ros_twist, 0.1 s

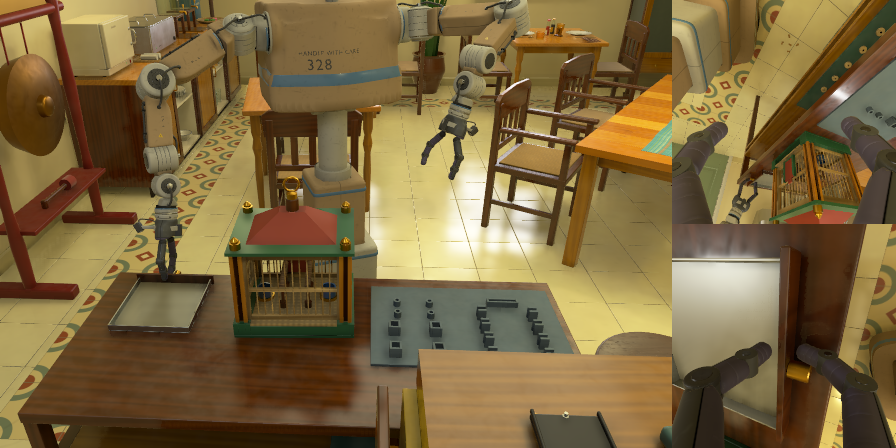R 363 -571 28, 35 -13 -93, -87 32 -38, 22, tips 0 -19 146, 0 19 147. L 385 195 247, 9 -36 -93, 97 24 0, 104, tips 0 61 146, 0 -60 147. Base. Camera 1728 -498 854, -85 25 -47, 29 96 -1

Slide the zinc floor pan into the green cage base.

right_twist: {linear: {x: -0.002, y: -0.003, z: -0.010}, angular: {x: 0.00, y: 0.00, z: 0.00}}
right_gripper: {position: 0.022}
right_thumb: {thumb_x: 0.000, thumb_y: 0.000, thumb_z: 0.000}
right_index: {index_x: 0.000, index_y: 0.000, index_z: 0.000}
left_twist: {linear: {x: 0.000, y: 0.000, z: 0.000}, angular: {x: 0.00, y: 0.00, z: 0.00}}
left_gripper: {position: 0.104}
left_thumb: {thumb_x: 0.000, thumb_y: 0.000, thumb_z: 0.000}
left_index: {index_x: 0.000, index_y: 0.000, index_z: 0.000}
cmd_vel: {linear: {x: 0.000, y: 0.000}, angular: {z: 0.00}}
